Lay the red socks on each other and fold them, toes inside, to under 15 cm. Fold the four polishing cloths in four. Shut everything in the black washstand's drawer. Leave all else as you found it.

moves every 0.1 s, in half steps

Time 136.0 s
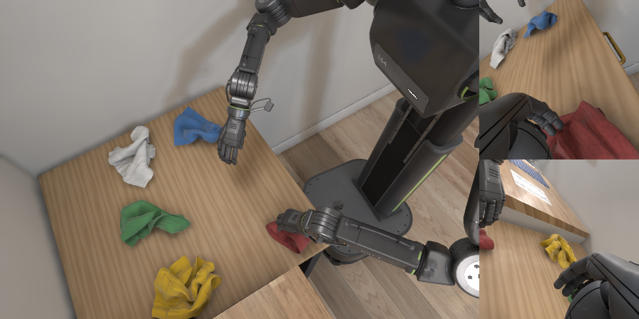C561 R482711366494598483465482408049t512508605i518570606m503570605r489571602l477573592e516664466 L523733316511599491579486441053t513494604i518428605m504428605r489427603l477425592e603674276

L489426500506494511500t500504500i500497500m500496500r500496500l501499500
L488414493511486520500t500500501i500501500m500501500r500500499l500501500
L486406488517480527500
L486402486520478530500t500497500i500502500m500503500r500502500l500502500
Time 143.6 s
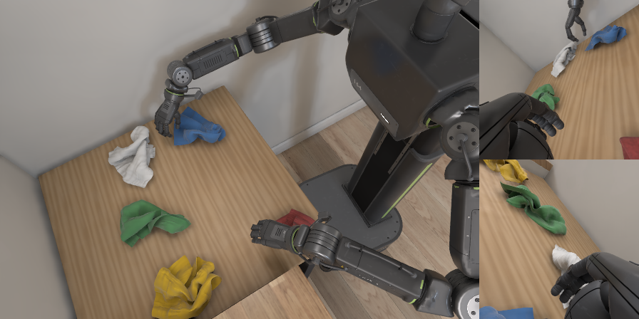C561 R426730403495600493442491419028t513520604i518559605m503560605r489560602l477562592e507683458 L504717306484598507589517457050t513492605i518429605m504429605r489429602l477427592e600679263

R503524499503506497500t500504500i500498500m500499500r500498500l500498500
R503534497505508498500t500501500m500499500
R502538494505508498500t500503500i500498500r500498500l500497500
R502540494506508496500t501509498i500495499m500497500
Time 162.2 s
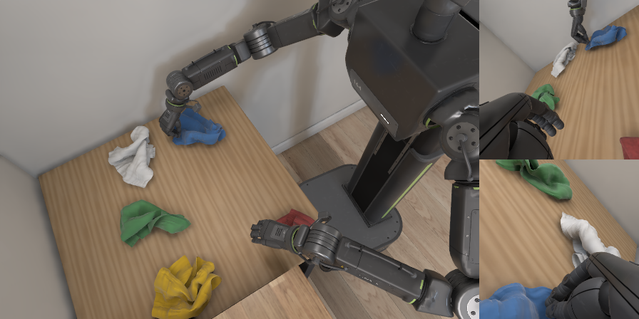C561 R427739405508599507426511433000t512538605i519542605m503538605r489538602l477540592e505684453 L504717306484598507589517457050t513492605i518429605m504429605r489429602l477427592e600679263

R504472502
Ri497488495
Rt500505498i499494498m498501499r500504500l500504500
Rt499503498i500495498m497502499
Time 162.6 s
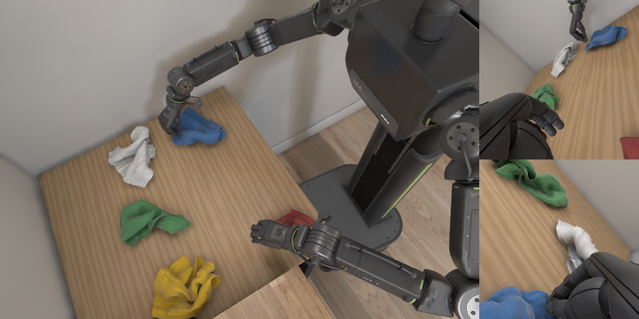C561 R427736405505600505427507432000t513538604i518545606m505539605r489540602l477541592e506684455 L504717306484598507589517457050t513492605i518429605m504429605r489429602l477427592e600679263

Rt499499499i501497499m497503500
Ri500497499
Rt500502499i499496499
R504498502
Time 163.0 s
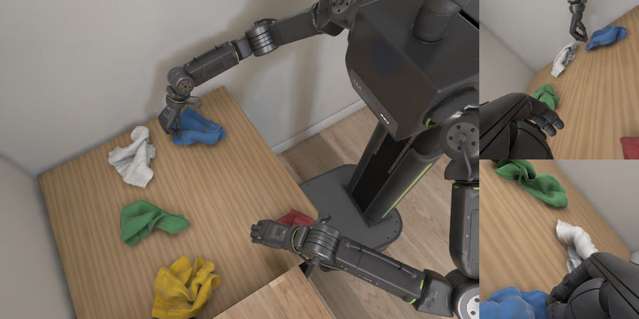C561 R427736405505600505427507432000t513537604i518544606m503540605r489542602l477544592e506684456 L504717306484598507589517457050t513492605i518429605m504429605r489429602l477427592e600679263

R504498502499500502500t500499500i500499500m500503501r500502500l500502500
R504498502496500505500t500496500i500504501m500505501r500504500l500504500
R503496503t500490500i500505499m500509501r500507500l500508500
R503496503495502507500t500495500i500505500m500504500r500503500l500503500
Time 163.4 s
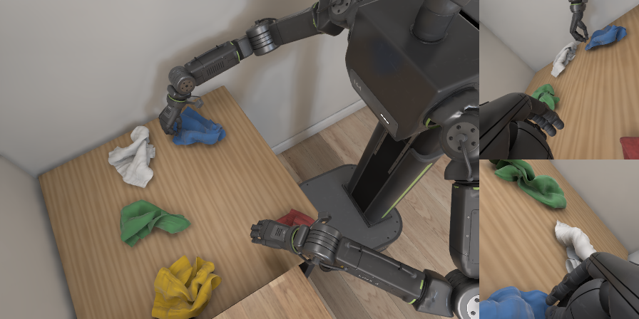C561 R427736405503600503427505432002t512532604i518547606m503547606r489547602l476549592e507684457 L504717306484598507589517457050t513492605i518429605m504429605r489429602l477427592e600679263

R503498503495502507500t500492500i500507499m500507499r500507500l500506500
R503498503493502506500t500497501i500504500m500503500r500503500l500503500e504498510
Rt500492501i500507500m500508500r500508500l501506500
R503498503496500505500t500497500i499502499m500504500r500504500
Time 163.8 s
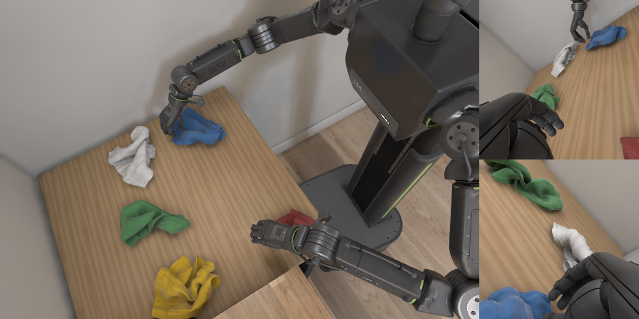C561 R427736406500600500426501432015t512525605i518554606m503553605r489553602l477554592e508684458 L504717306484598507589517457050t513492605i518429605m504429605r489429602l477427592e600679263

R503498503495500507500t500494500i499506500m500507500r500507500l500507500
R503498503495500507500t500499500i500501500m500502500r500502500l500503500
R504498502493502506500t500494500i500507500m500506500r500506500l500507500
R504502502i500505500
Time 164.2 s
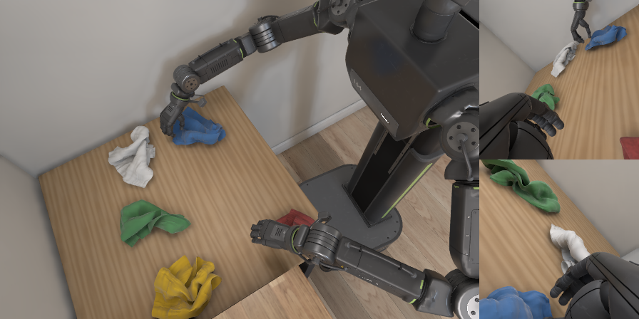C561 R427736406497600498426496433025t512521605i518558605m503558605r489559602l477560592e509684460 L504717306484598507589517457050t513492605i518429605m504429605r489429602l477427592e600679263

R504514502496502505500
R505526504
R506536502497500503500
R506538502
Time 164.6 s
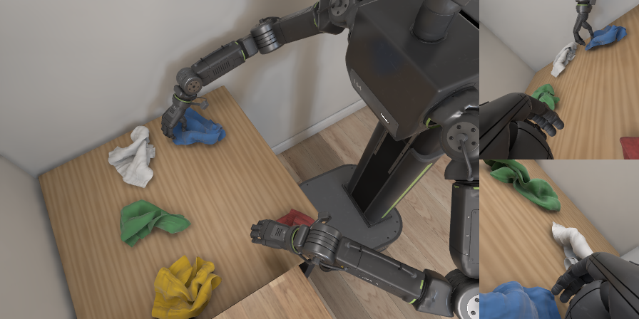C561 R428740406496600496426494433030t512518604i517561606m503561605r489561602l477563592e510686460 L504717306484598507589517457050t513492605i518429605m504429605r489429602l477427592e600679263

R506532502
R504526502499500502500
R504520502
R502516501
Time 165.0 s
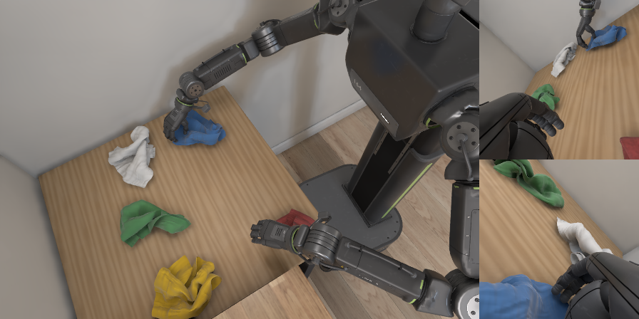C561 R428744406495600495426493433030t512518604i517561606m503561605r489561602l477563592e511687459 L504717306484598507589517457050t513492605i518429605m504429605r489429602l477427592e600679263

R502512501
R502506501
Rt500499500
hold
hold
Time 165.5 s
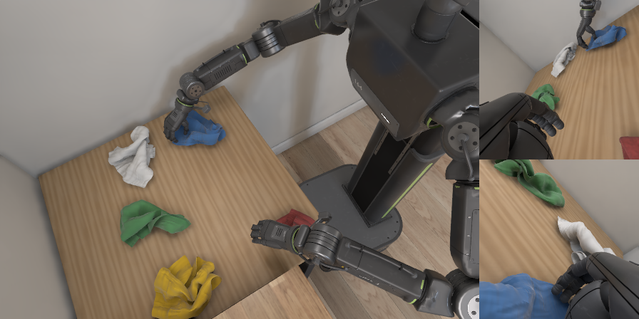C561 R428745406495600495426493433030t512518604i517561606m503561605r489561602l477563592e511688458 L504717306484598507589517457050t513492605i518429605m504429605r489429602l477427592e600679263

Rt501499501
Ri500499500r500498500l500498500
Rt501507499i500495499m501498499r500494500l500494500
R502506501499500502500t501515497i500491498m501495499r500494500l500494500
Rt502521494i500488497m500494498r500495500l500495500
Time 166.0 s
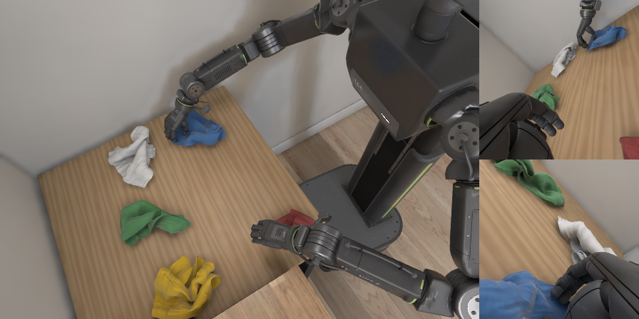C561 R428745407495600495426493433017t513526603i517555604m504558604r489556602l477558592e511688458 L504717306484598507589517457050t513492605i518429605m504429605r489429602l477427592e599679263

R502504501497500503500t502517495m500494499r500497500l500497500
Rt501511496i500493498m500495499r500496500l500496500
Rt500505499m500496500r500496500l500496500
Ri500496500m500497500r500496500l500496500
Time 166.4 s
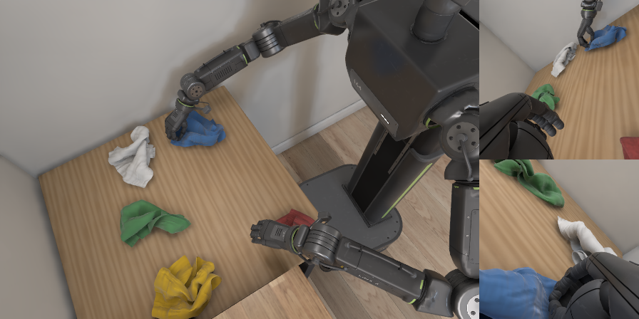C561 R428746407494600494426491433000t514539599i518548602m503552603r489552602l477553592e512688459 L504717306484598507589517457050t513492605i518429605m504429605r489429602l477427592e600679263

R503498499498500504500t500504500i500496500m500497500r500497500l500497500
Ri500495499m500497500r500497500l500497500
Rt499487505i500505502m500502502r500499500
Ri500507502r500504500l500504500
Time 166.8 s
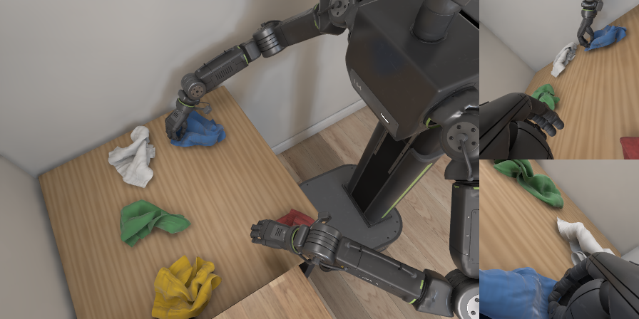C561 R428745406492599493426490433001t513536602i518549604m503550604r489549602l477550592e512688459 L504717306484598507589517457050t513492605i518429605m504429605r489429602l477427592e600679263

Ri500507502
Rt499491502i500503501
Rt499491502
Rt499491502i500499500
R503504503t499491502
Rt500495502i500499500r500497500l500498500
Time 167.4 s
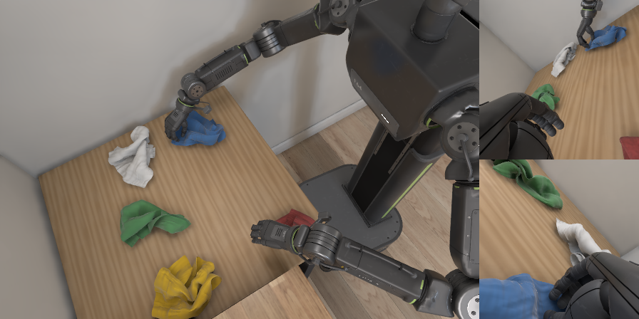C561 R428745406492599493426490433011t513529604i518553606m503552605r489553602l477555592e512688459 L504717306484598507589517457050t513492605i518429605m504429605r489429602l477427592e600679263

R503504503497500501500t500502499i500496499m500498499r500493500l500494500
Rt501509497i500494498m500497499
Rt502516494i499490497m500495498l500495499
R502502501497500501500t501513496i499493498
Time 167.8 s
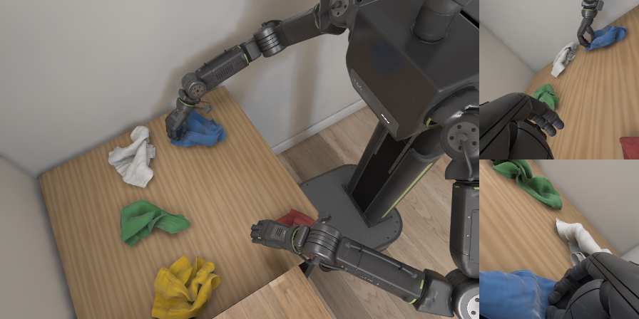C561 R428745407492599492426489434000t514536602i518547604m503550604r489547602l477549592e512689459 L504717306484598507589517457050t513492605i518429605m504429605r489429602l477427592e600679263

Rt499493503i500502502m500500501r500501500l500501500
R504498502498500504500t499494504i500499502m500498502r500499500l500499500
Rt500496503i501498501r500494500l500495500
R504500502498500504500t500499502i500495500m500496500r500494500
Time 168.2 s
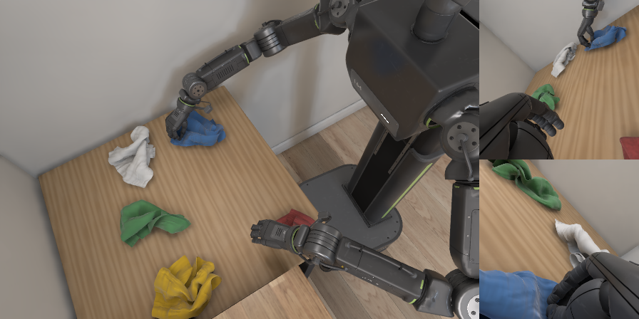C561 R428745407490599491426487434000t513536603i517546606m503547606r489545602l476547592e513689460 L504717306484598507589517457050t513492605i518429605m504429605r489429602l477427592e600679263

Rt500501501i500494499m500494500r500494500l501495500
R502502501t500502501i500494499m500494500r500496500l501495500
Rt500503501i500493498m500495500
Rt500504500m500495499
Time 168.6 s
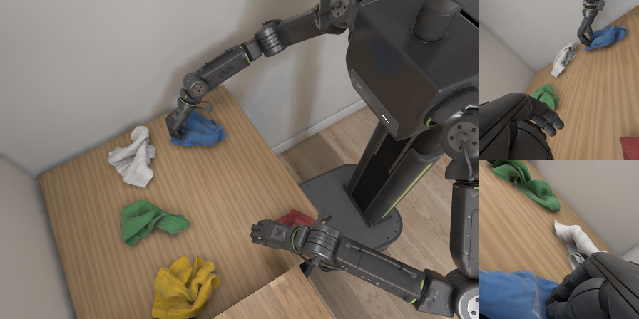C561 R428745406489599491426486434000t513537605i518544606m503542606r489539603l477541592e513689460 L504717306484598507589517457050t513492605i518429605m504429605r489429602l477427592e600679263

Rt501508497i499492497m500496498
Rt502518493i498487495m501493497
Rt503524489i497484493m501492496
hold
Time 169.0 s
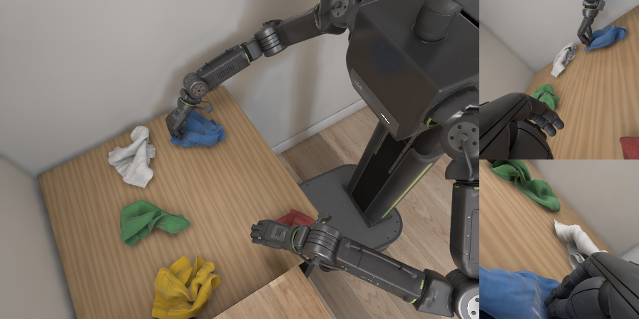C561 R428745407489599491426486434000t512540604i519542606m504538605r489539603l477540592e513689460 L504717306484598507589517457050t513492605i518429605m504429605r489429602l477427592e599679263

hold
hold
hold
R502496501
R502490501t503524489i495485493m501494497
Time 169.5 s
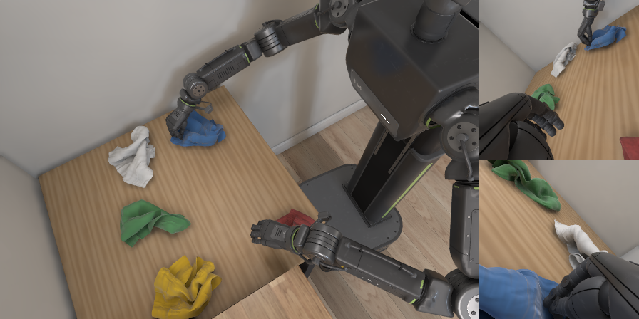C561 R428745406489599491426486434000t512541604i520541605m504538605r489539603l477540592e513689460 L504717306484598507589517457050t513492605i518429605m504429605r489429602l477427592e600679263

R502488501501500498500t502516493i496489495m500497498r500502500l499502500
Rt501505498i497495498m500500499l500503500
R501492498502500496500t500490501i498505500m499508501r500509500l500507500
R499494497503500497500t501496500i499501500m500503500r500502500l500505500
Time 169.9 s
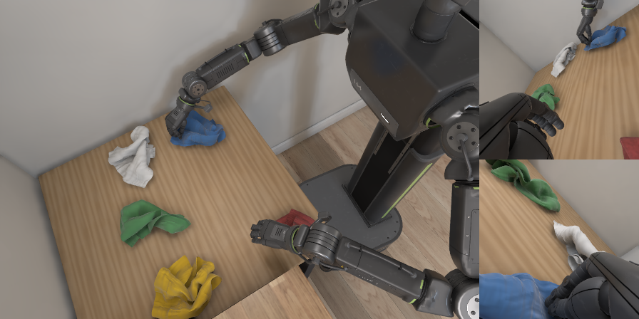C561 R428744406491599491426487434000t512539604i518544606m504540604r489543602l477544592e513688460 L504717306484598507589517457050t513492605i518429605m504429605r489429602l477427592e600679263

R499494497503500497500t501492501i500506501m500508501r500506500l500506500
R499494497503500497500t500496500i499500499m500504501r501500500l500501500
R501496498503500497500t500491501i500503499m500509502r501506500l500505500
R501496498503500497500t501499500i500502499m500501500r500501500l500501500
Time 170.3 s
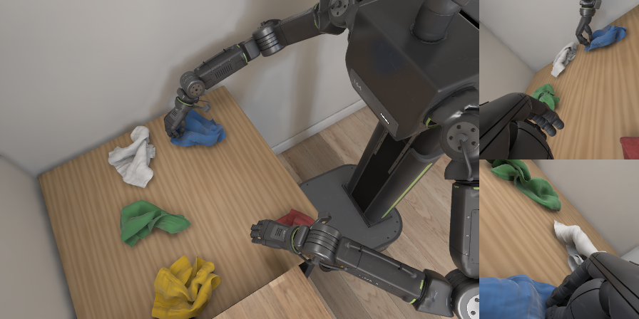C561 R428743406492599493426490433000t512533604i517543606m504545605r490546603l477547592e512688460 L504717306484598507589517457050t513492605i518429605m504429605r489429602l477427592e600679263

R501496498503500497500t501494500i500507500m500506500r500506500l500506500
R499494497503500497500t500499500i500504500m500501500r500501500l500501500
R499494497503500497500t500493500i500508500m500507500r500506500l500506500
R501494498503500497500t500498500i500502500m500502500r500501500l500501500
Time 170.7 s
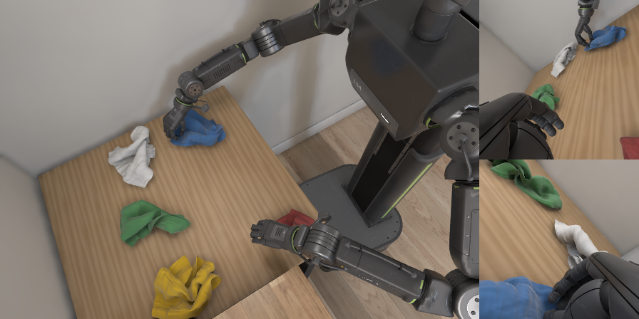C561 R427743406494600495426493433010t512528605i518550605m504551605r490551603l477553592e511687459 L504717306484598507589517457050t513492605i518429605m504429605r489429602l477427592e600679263

R501496498503500497500t500493500i500507500m500507500r500507500l500507500
R501496498502500496500t500498500i500502500m500502500r500502500l500502500
R499494497502500496500t500493500i500507500m500507500r500507500l500507500
R499494497503500497500t500490500i500511500m500510500r500509500l500510500
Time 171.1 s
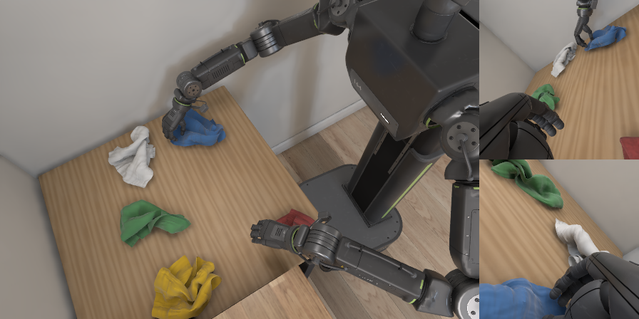C561 R427742405496600497426495433021t512523605i518556605m504556605r490557603l476558592e510687458 L504717306484598507589517457050t513492605i518429605m504429605r489429602l477427592e600679263

R501496498503500497500t500490500r500509500
Rr500507500
hold
hold
hold
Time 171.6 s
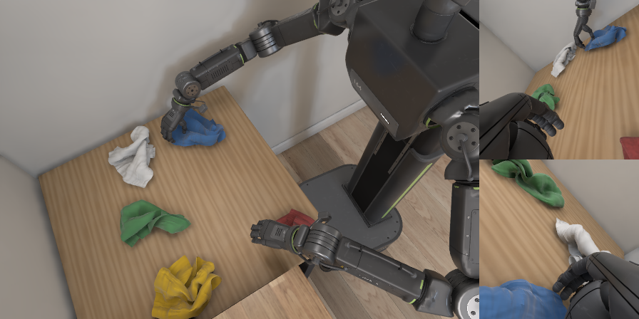C561 R427742405497600498426497433037t512514605i518565605m504564605r489565603l476566592e509687457 L504717306484598507589517457050t513492605i518429605m504429605r489429602l477427592e600679263

hold
R504504506501506498500
R504510510501510498500
R504514510501510498500
R504516506
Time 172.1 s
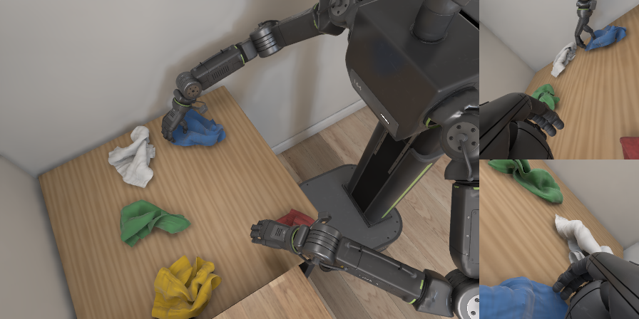C561 R427743406498600498423498436038t512514605i518565605m504564605r489565603l476566592e510687457 L504717306484598507589517457050t513492605i518429605m504429605r489429602l477427592e600679263

R503516503
R504514502t500501500i500498500m500499500r500498500l500499500
Rt501506499r500494500l500495500
Rt501512498i500495499m500497499
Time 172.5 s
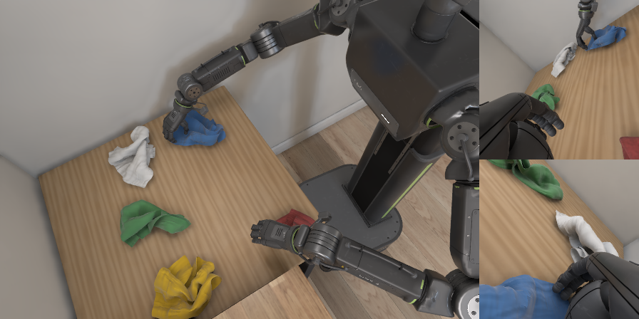C561 R428745407498600498422498437036t512515604i518564605m504564605r489563603l476565592e510687457 L504717306484598507589517457050t513492605i518429605m504429605r489429602l477427592e600679263

R502508501t502521495i500491498m500495498
Rt503529491i499486497m500492498r500498500l501498500
Rt503528488i499484496m500491498r500497500l500497500
Rt502518492m500492499r500496500l500495500
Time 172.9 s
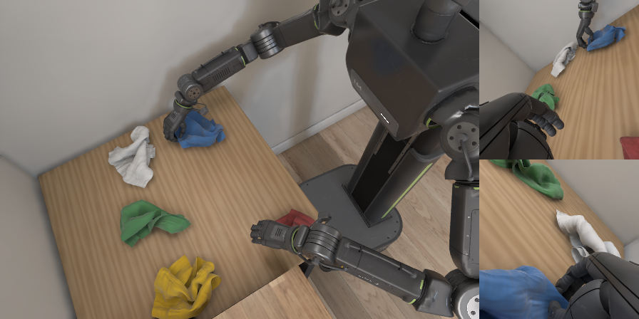C561 R427746406498600498422498437001t514541597i517552603m504556603r490559603l477560592e510688457 L504718306484598507589517457050t513492605i518429605m504429605r489429602l477427592e600679263

Rt501506499i500493499r500494500l500494500
Rt500502500i500494499m500497500
Rt500499501i500495499m500497500r500495500l500496500
Rt499496503i500496500m500498501l500497500
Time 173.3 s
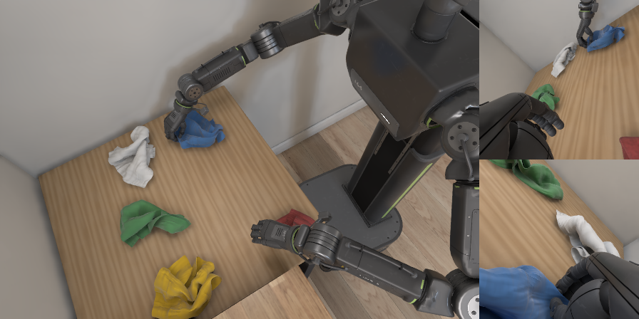C561 R428745407498600498422497437000t514541598i517552604m504553603r490553603l477554592e510688457 L504717306484598507589517457050t513492605i518429605m504429605r489429602l477427592e600679263

Rt499493504i500498500m500499501
Rt499492504i500500501m500500501r500498500l500498500
Rm500500501r500498500l500497500
Rt500495502
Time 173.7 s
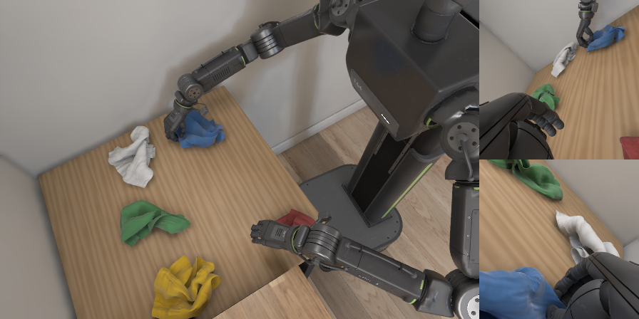C561 R427745406498600498422497437005t513534602i517551604m504552604r490550603l476551592e510688457 L504717306484598507589517457050t513492605i518429605m504429605r489429602l477427592e600679263

Rr500498499
Rt500497501i501501501
Rr500499500
R504506502500500500500t499496501i501502501m500501501r500501500l500501500
Rt499495501r500503500l500503500
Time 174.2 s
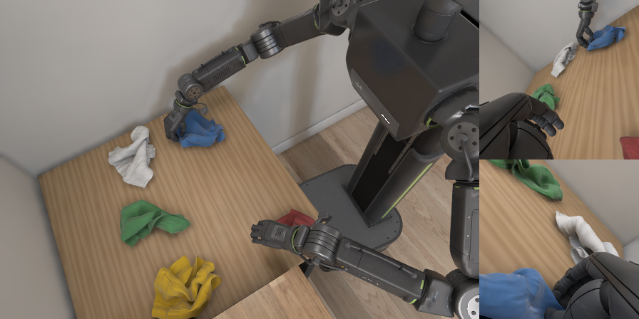C561 R427745407498600498422497437007t513531603i518551605m504552605r490548602l476550592e510688457 L504717306484598507589517457050t513492605i518429605m504429605r489429602l477427592e600679263

Rr500504500l500504500
Rt500497501i500500501m500499500r500502500l500502500
Rt500503500i500498500r500497500l500497500
Rt501511497i500495498m500497499
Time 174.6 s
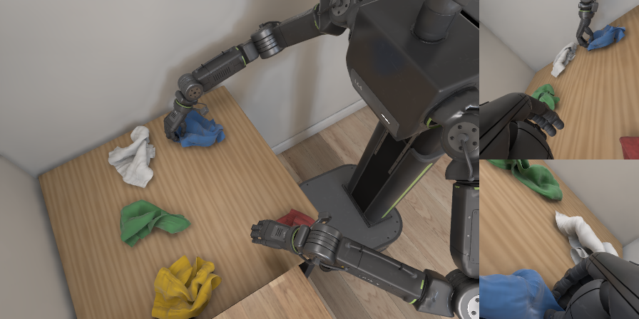C561 R427745406497600498422497437007t513531604i518550605m504551605r489550602l476551592e510688457 L504717306484598507589517457050t513492605i518429605m504429605r489429602l477427592e600679263

Rt502521492i499489496m500494498r500496500l501496500
Rt504527486i499485494m500492497
Rt504526484i499484493m500492497r500498500l500498500
Rt504527484
